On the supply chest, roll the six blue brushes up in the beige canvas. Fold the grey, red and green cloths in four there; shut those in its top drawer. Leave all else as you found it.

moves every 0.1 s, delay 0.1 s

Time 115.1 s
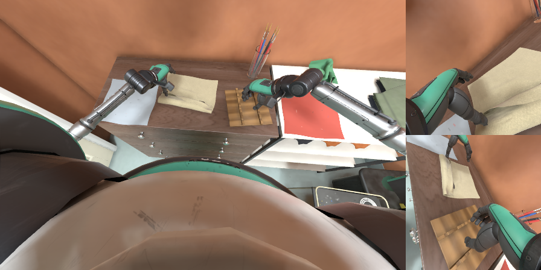C568 R548619332500600500439500579040t515519624i521575625m504574625r487575622l473577609e615561247 L458624367508596528476529407096t515512623i521394624m504394625r487393621l472396602e400580260 E509566

hold
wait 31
L501505501
L501510503
L501510505
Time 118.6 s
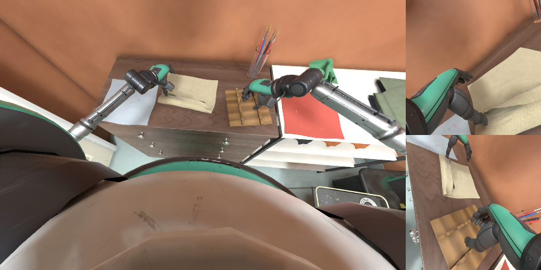C568 R548619332500600500439500580040t515519624i521575625m504574625r487575622l473577609e615561247 L458625367508596528476529407096t515512623i521394624m504394625r487393621l472396602e400581260 E509566

L502508506
L503507508
L504506509501499500500
L504504510
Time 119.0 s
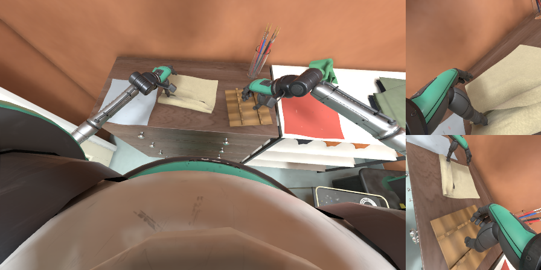C568 R548619332500600500439500580040t515519624i521575625m504574625r487575622l473577609e615561247 L459629370508596528476529407096t515512623i521394624m504394625r487393621l472396602e403582262 E509566

L505504510500500500500
L506503511
L507503511
L507501507
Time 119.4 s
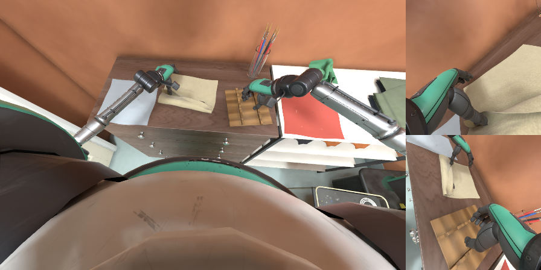C568 R548619332500600500439500580040t515519624i521575625m504574625r487575622l473577609e615561247 L461631374508596529476530407096t515512623i521394624m504394625r487393621l472396602e407584266 E509566

L508500503
R500500499 L509500500
L510500498
L511500497
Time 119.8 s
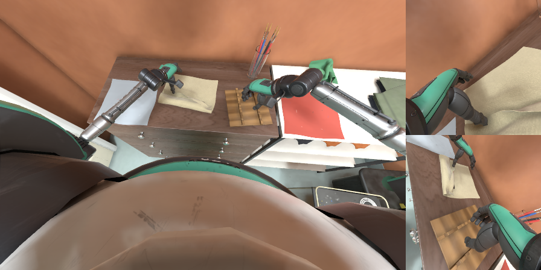C568 R548619332500600500439500580040t515519624i521575625m504574625r487575622l473577609e615561247 L464632376508595529476530408096t515512623i521394624m504394625r487393621l472396602e410585268 E509566

L512499498
L512499498
L513499497
L512499497
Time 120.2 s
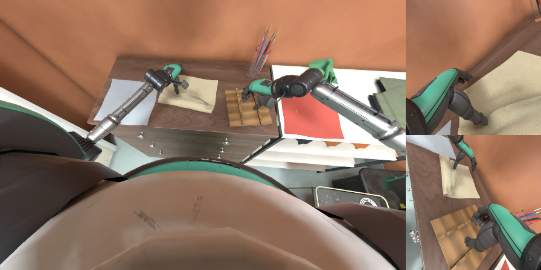C568 R548619331500600500439500580040t515519624i521575625m504574625r487575622l473577609e615561247 L469632375508596529476530407096t515512623i521394624m504394625r487393621l472396602e414587268 E509566

L512499497
L512499497
L512500497
L511500497
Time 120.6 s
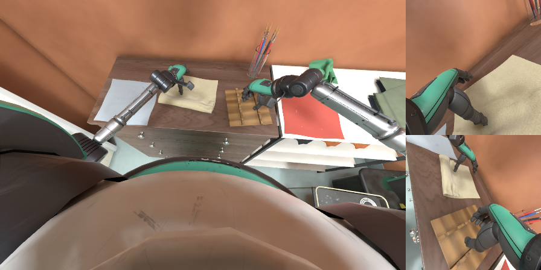C568 R548619331500600500439500580040t515519624i521575625m504574625r487575622l473577609e615561247 L475631374508595529476530407096t515512623i521394624m504394625r487393621l472396602e417588268 E509566

L511500497
L511499496
L511499496
L511500496
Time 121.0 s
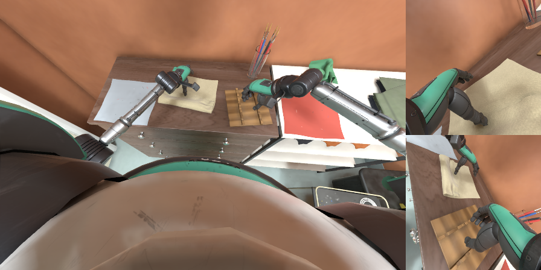C568 R548619331500600500439500580040t515519624i521575625m504574625r487575622l473577609e615561247 L480631373508595529476530407096t515512623i521394624m504394625r487393621l472396602e420590267 E509566

L511500496
L511499496
L510499497
L507499498
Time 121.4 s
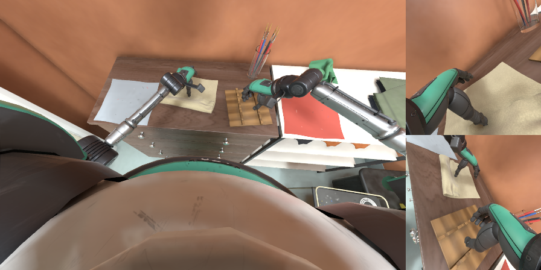C568 R548619331500600500439500580040t515519624i521575625m504574625r487575622l473577609e615561247 L484631371507596529476530407096t515512623i521394624m504394625r487393621l472396602e423591267 E509566

hold
hold
hold
hold
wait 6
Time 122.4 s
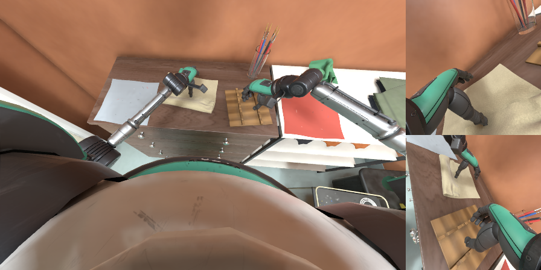C568 R548619331500600500439500580040t515519624i521575625m504574625r487575622l473577609e615561247 L486631371508596529476530407096t515512623i521394624m504394625r487393621l472396602e424591267 E509566

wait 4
L500495499t500489502i500508501m500506500r500506500l500504502
L499489497i500514501m500511500r500512500l500508504e494497501
L498487495t500491501i500513500m500512500r500512500l500507504e492497501
L497488494499500500500t500494500i500505500m500505500r500505500
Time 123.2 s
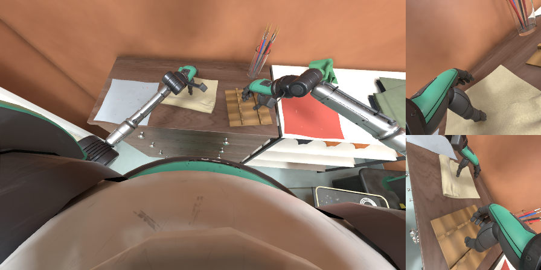C568 R548619331500600500439500580040t515519624i521575625m504574625r487575622l473577609e615561247 L486628370507595529476530408084t515503624i521406625m504402625r487402622l472401605e423591267 E509566

L496492492497500501500t500495500i500502500m500505500r500505500l500505502
L495495490494499501500i500503500m500501500
L493498488493499502500t500495500i500504500m500503500
L491499486493499502500t500498500i500501500m500501500
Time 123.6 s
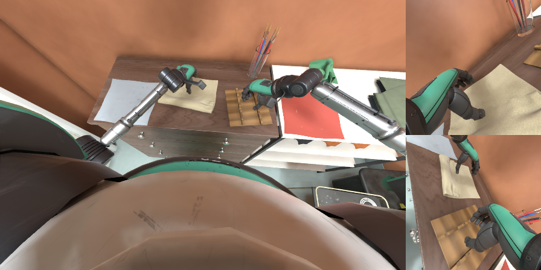C568 R548619331500600500439500580040t515519624i521575625m504574625r487575622l473577609e615561247 L484625366506597523477524406073t515497624i521411625m504408625r487409621l472407608e420590267 E509566

L491499485493499502500t500501500i500498500m500502500l501502501
L491499484493499502500t500502500i500498500
L492500483493499502500t500501500l500501500
L494500483493500502500l500499500
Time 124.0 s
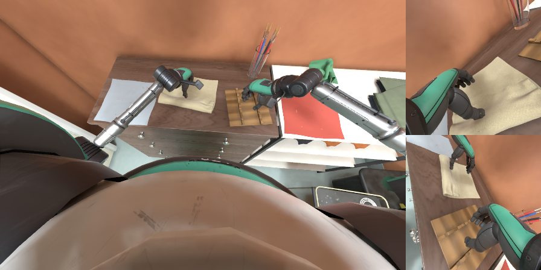C568 R548619331500600500439500580040t515519624i521575625m504574625r487575622l473577609e615561247 L480625359503599513478514403072t515497624i521410625m504409625r487409621l473409609e417589265 E509566

L495502481494500501500
L495504480494500501500l500500501
L496506482494500501500l500499500
L498507487495500501500l500499500
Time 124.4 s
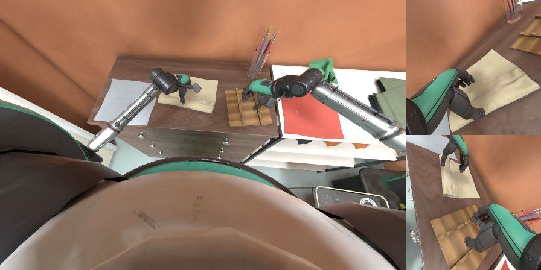C568 R548619331500600500439500580040t515519624i521575625m504574625r487575622l473577609e615561247 L478627349501600503478503403072t515497624i521410625m504410625r487409621l472408608e413589262 E509566

L499509492497500501500l500499500
L499510497
L500510499
L500509500
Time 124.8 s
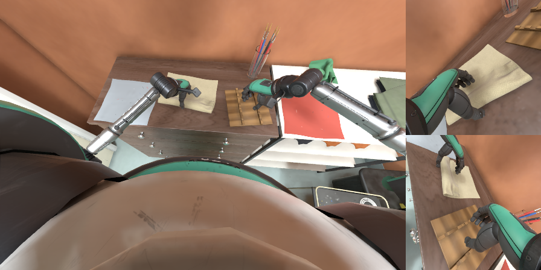C568 R548619331500600500439500580040t515519624i521575625m504574625r487575622l473577609e615561247 L477631347500600500478500402072t515497624i521410625m504410625r487409621l472408608e413589261 E509566

L500506500
hold
hold
hold
L500502500
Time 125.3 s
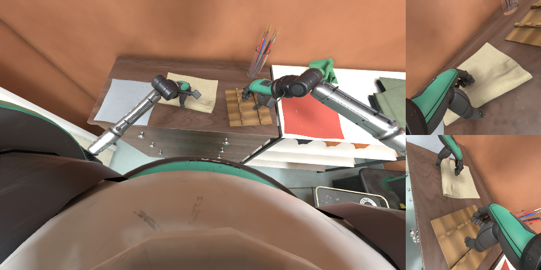C568 R548619331500600500439500580040t515519624i521575625m504574625r487575622l473577609e615561247 L477633347500600500478500402072t515497624i521410625m504410625r487409621l472407608e413589260 E509566

L500504500
L501505500499500500500
L501504500
L500504500
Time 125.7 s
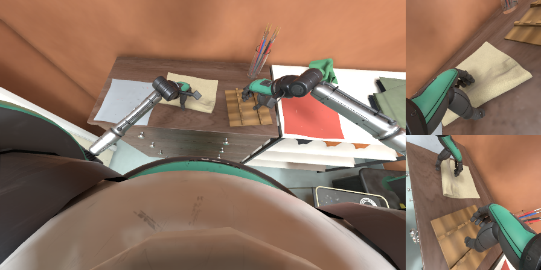C568 R548619331500600500439500580040t515519624i521575625m504574625r487575622l473577609e615561247 L477634347500600500478500403072t515497624i521410625m504410625r487409621l472407608e414590260 E509566

L500505500
hold
hold
hold
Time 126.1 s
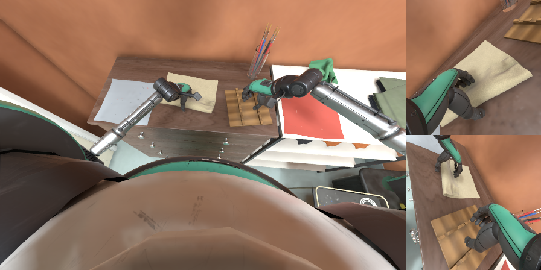C568 R548619331500600500439500580040t515519624i521575625m504574625r487575622l473577609e615561247 L477636347500600500478500403072t515497624i521410625m504410625r487409621l472407608e414590260 E509566

Lt500495500i500506500m500506500r500506500l500508501
L499500499t500489500i500512500m500511500r500511500l500514501
Lt500488500i500512500m500512500r500512500l500514500
L500499499t500489500i500512500m500512500r500512500l500512500
L500499499499500501500t500490500i500510500m500511500r500511500l500505500
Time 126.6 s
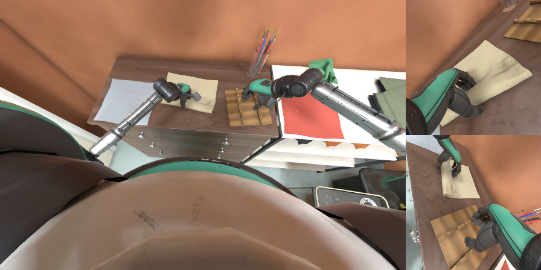C568 R548619331500600500439500580040t515519624i521575625m504574625r487575622l473577609e615561247 L477636347500600500478500403049t515486624i521422625m504421625r487421622l472423609e414590260 E509566

Lt500491500i500505500m500505500r500505500l500504500
L499500498t500501500m500501500r500504500
Lt500495499i500504499m500503499r500505500l500504500
L499501498t500493499i500506499m500504499l500504500
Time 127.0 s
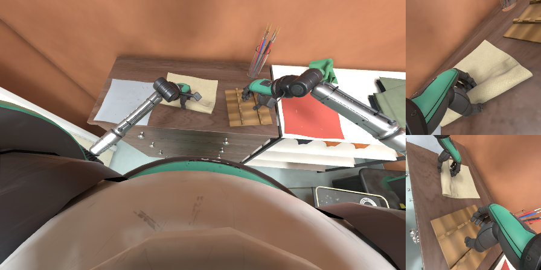C568 R548619331500600500439500580040t515519624i521575625m504574625r487575622l473577609e615561247 L477636346499600499478499403044t515484625i521426626m504426626r487429622l472428609e414590260 E509566

Lr500504500
L500501499499500500500r500501500
L499501498r500501500
hold
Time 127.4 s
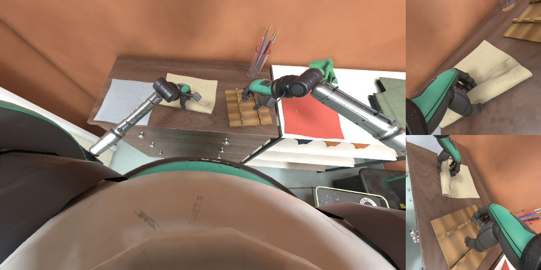C568 R548619331500600500439500580040t515519624i521575625m504574625r487575622l473577609e615561247 L477636346499600498478498403042t515484625i521428625m504427625r487432622l472432609e414590260 E509566

hold
L500501498
Lt500492499m500503500
L499501498499500500500
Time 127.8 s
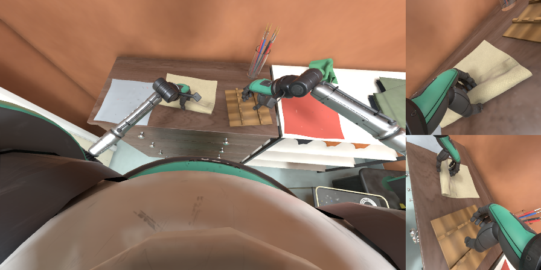C568 R548619331500600500439500580040t515519624i521575625m504574625r487575622l473577609e615561247 L477636346499600498478498403042t515484625i521428625m504427625r487432622l472432609e414590259 E509566

Lm500503499l500501500
hold
hold
L500501500497500501500
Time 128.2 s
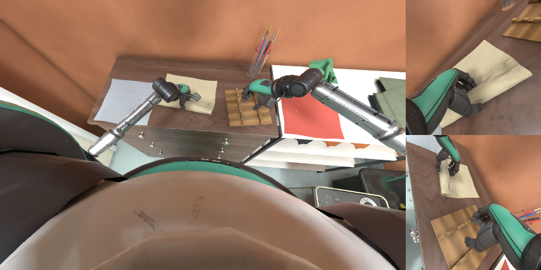C568 R548619331500600500439500580040t515519624i521575625m504574625r487575622l473577609e615561247 L477636345499600498478498403041t515484625i521428625m504428625r487432622l472432609e413590259 E509566

L500501501494500502500
L500501501492500502500r500502500
L500501501492500502500i499504500m500503500
L500501501492500502500i499504500
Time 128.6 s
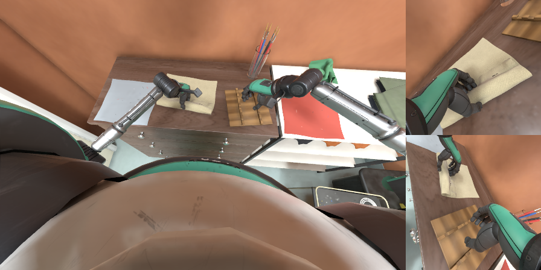C568 R548619331500600500439500580040t515519624i521575625m504574625r487575622l473577609e615561247 L477635346497599489478489403037t515480624i521429625m504429625r487433622l472433609e415589263 E509566

L500501501492500502500t500495499i500504499r500501500l500501500
L500501501492500502500t500494499i500505499m500503500r500501500l500502500
L501501501492500502500
L501499502493500502500r500501500
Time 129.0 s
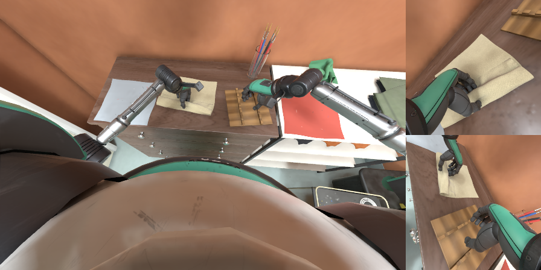C568 R548619331500600500439500580040t515519624i521575625m504574625r487575622l473577609e615561247 L477635346494597477479476405029t515476624i521433625m504432625r487435622l472434609e419589269 E509566

L501499501493500501500t500497500i500502500m500501500l500501500
L500499501493500501500i500502500m500501500r500501500l500501500
L500499502492501502500t500497500m500502500l500502500
L501499502492501502500t500498500i500502500r500501500
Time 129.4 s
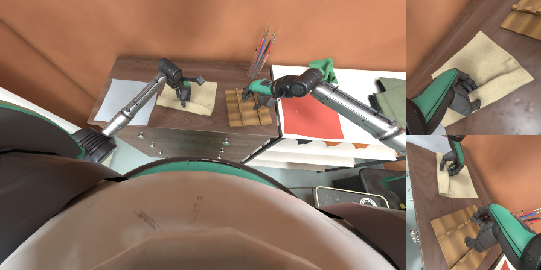C568 R548619331500600500439500580040t515519624i521575625m504574625r487575622l473577609e615561247 L477635346493594468479467408027t515475624i521434625m504433625r487435622l472435609e421588272 E509566

L501498502493500502500t500499500l501502500
hold
Lm500501500r500501500l500502500
hold
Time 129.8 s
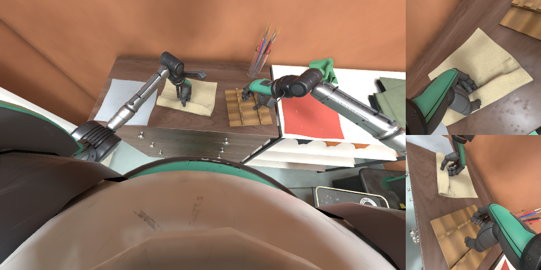C568 R548619331500600500439500580040t515519624i521575625m504574625r487575622l473577609e615561247 L477634346490591460480459411025t515474624i521435625m504434625r487436622l473437609e425587276 E509566

Lt500501500
hold
hold
hold
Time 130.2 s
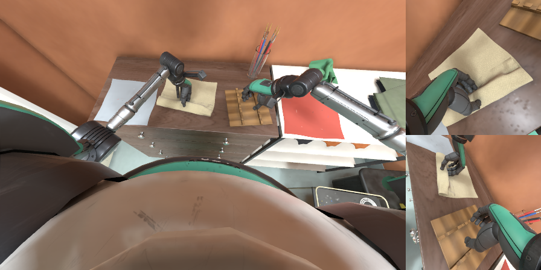C568 R548619331500600500439500580040t515519624i521575625m504574625r487575622l473577609e615561247 L477634346490591460480459411025t515475624i521435625m504435625r487437622l472439609e425587276 E509566

hold
hold
hold
hold
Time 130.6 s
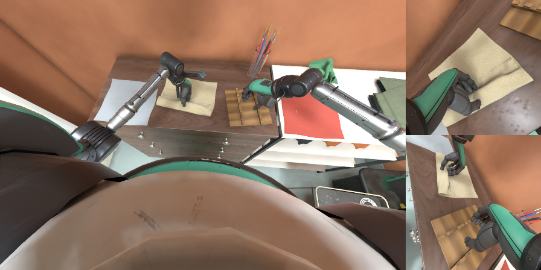C568 R548619331500600500439500580040t515519624i521575625m504574625r487575622l473577609e615561247 L477634346490591460480459411025t515475624i521436625m504435625r487437622l472439609e425587276 E509566

hold
L500499503502500499500
L501499506504500499500
L501499506504500499500i500495500m500496500r500493500l500492500
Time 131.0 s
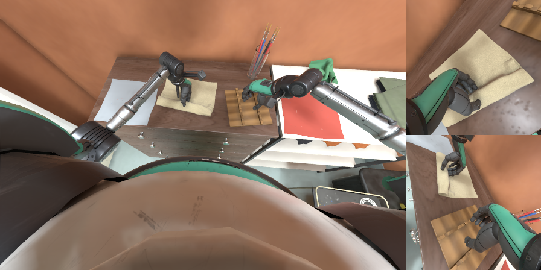C568 R548619331500600500439500580040t515519624i521575625m504574625r487575622l473577609e615561247 L477634347491592462479461410025t515476624i521436625m504435625r487437622l472439609e425587276 E509566

L501499505504500498500
L501499503504500499500l501492500
hold
hold
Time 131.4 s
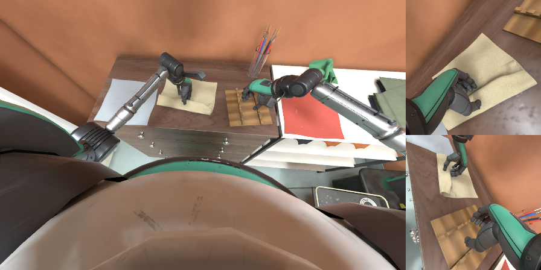C568 R548619331500600500439500580040t515519624i521575625m504574625r487575622l473577609e615561247 L478634349492594467479466408030t515476624i521431625m504431625r487430622l473430609e424587275 E509566

Ll500499500
hold
hold
hold
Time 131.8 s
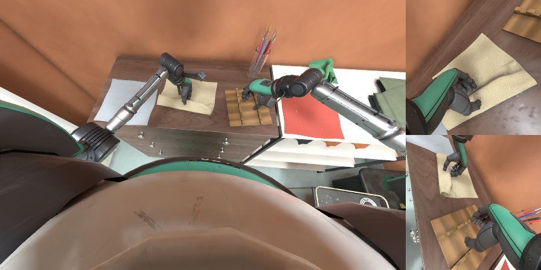C568 R548619331500600500439500580040t515519624i521575625m504574625r487575622l473577609e615561247 L478634349492594467479466408030t515476624i521431625m504431625r487430622l473429609e424587275 E509566

hold
hold
hold
hold
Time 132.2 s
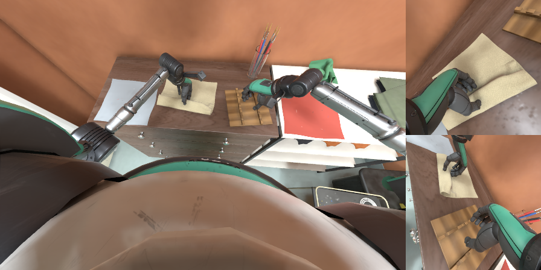C568 R548619331500600500439500580040t515519624i521575625m504574625r487575622l473577609e615561247 L478634349492594467479466408030t515476624i521431625m504431625r487430622l473429609e424587275 E509566

hold
L500499501503500499500
L501498502506500498500
L501498502507500498500
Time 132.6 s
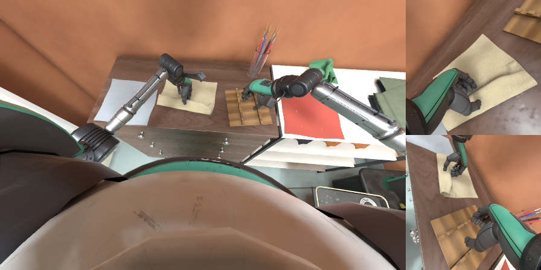C568 R548619331500600500439500580040t515519624i521575625m504574625r487575622l473577609e615561247 L478634349493595470479469407030t515476624i521431625m504431625r487430622l473429609e423587275 E509566

L500499503508500498500
L500499503508500498500
L501499503507499498500
L501499503507499499500
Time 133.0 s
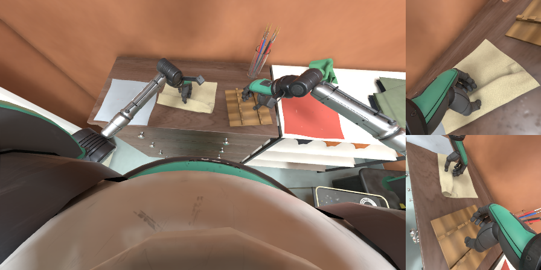C568 R548619331500600500439500580040t515519624i521575625m504574625r487575622l473577609e615561247 L478633351496598481478481404030t515476624i521431625m504431625r487430622l473429609e421588271 E509566

L501498503507500499500
L501498503507500498500
L500499503508500498500
L500499503508500498500
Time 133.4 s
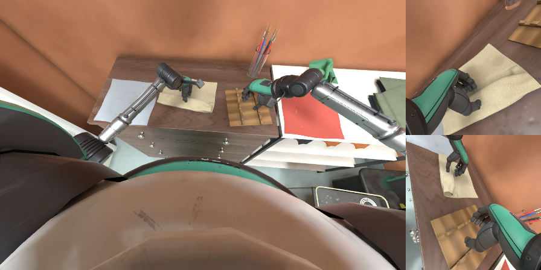C568 R548619331500600500439500580040t515519624i521575625m504574625r487575622l473577609e615561247 L479633353498600492478492403030t515476624i521431625m504431625r487430622l473429609e419589268 E509566

L501499503507500498500
L501499502504500499500
hold
hold
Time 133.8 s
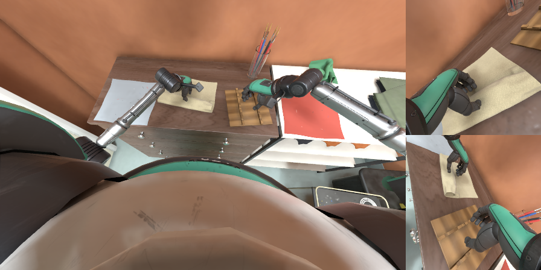C568 R548619331500600500439500580040t515519624i521575625m504574625r487575622l473577609e615561247 L479632354500600500478500402030t515476624i521431625m504431625r487430622l473429609e418590266 E509566

hold
hold
hold
L500493499
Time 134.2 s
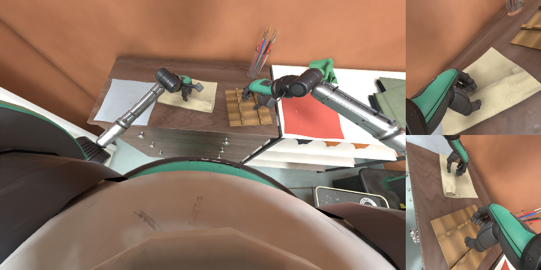C568 R548619331500600500439500580040t515519624i521575625m504574625r487575622l473577609e615561247 L479633354500600500478500402030t515476624i521431625m504431625r487430622l473429609e418590265 E509566

L500486498
L499484495503500499500
L499487490506500499500
L500490484507500498500
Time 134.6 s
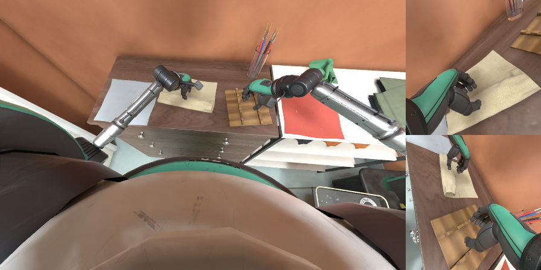C568 R548619331500600500439500580040t515519624i521575625m504574625r487575622l473577609e615561247 L479627353501600503478503403030t515476624i521431625m504431625r487430622l473429609e416589265 E509566

L500492480508500498500
L499494478509500498500
L499496478508500498500
L498499479508500498500
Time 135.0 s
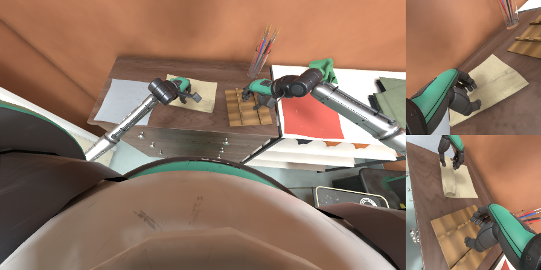C568 R548619331500600500439500580040t515519624i521575625m504574625r487575622l473577609e615561247 L479624345503599516478516404030t515476624i521431625m504431625r487430622l473429609e411590255 E509566

L498501480509500498500
L497503481508500498500
L497505482508500498500
L498506486507500498500
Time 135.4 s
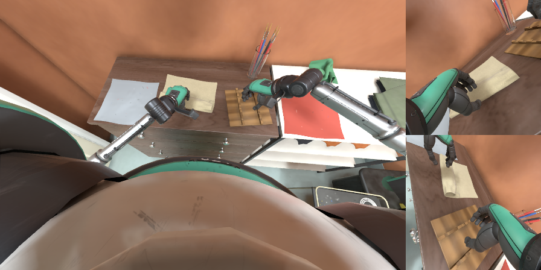C568 R548619331500600500439500580040t515519624i521575625m504574625r487575622l473577609e615561247 L478625337506596528479529407030t515476624i521431625m504431625r487430622l473429609e407589243 E509566

L499505490504500499500
L499502495502500500500e497498495
hold
hold
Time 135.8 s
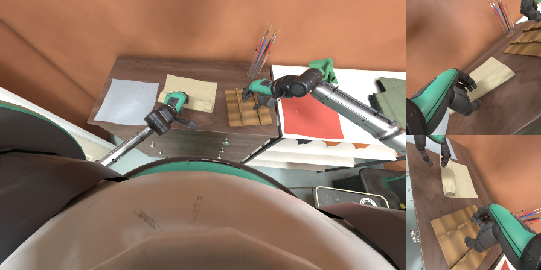C568 R548619331500600500439500580040t515519624i521575625m504574625r487575622l473577609e615561247 L477626333507594534479535409030t515476624i521431625m504431625r487430622l473429609e405588236 E509566

hold
Lt515493501i501488501m499495502r500499500
Lt539476493i502469499m499476504r499488502l498495500
Lt549457478i504446487m500443496r498461499l494482498
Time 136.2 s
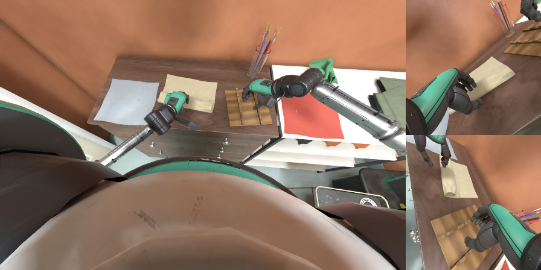C568 R548619331500600500439500580040t515519624i521575625m504574625r487575622l473577609e615561247 L477626333507594534479534409032t524472625i521423626m504427627r487429622l473428609e405588236 E509566

L500500500t535444462i505443474m501430480r497445489l490465489
Lt502442456i504461476m501451479r496442474l490459480
Lt490463471l494469480
Lt491484487i500494493m500490490
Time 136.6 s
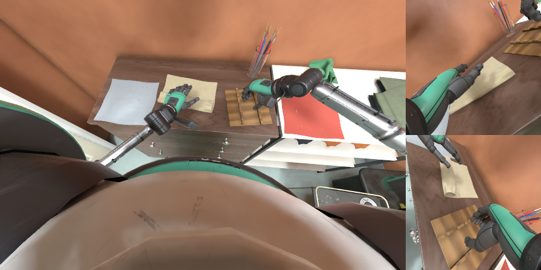C568 R548619331500600500439500580040t515519624i521575625m504574625r487575622l473577609e615561247 L477626333507594534479534409033t567406580i527361602m504355611r483364606l461387595e405588236 E509566

Lt492495499m500492492r500496495
L500501500l500499498
L499507500502500499500t496498499i500499499m500498498
L498514500504500499500l499499498
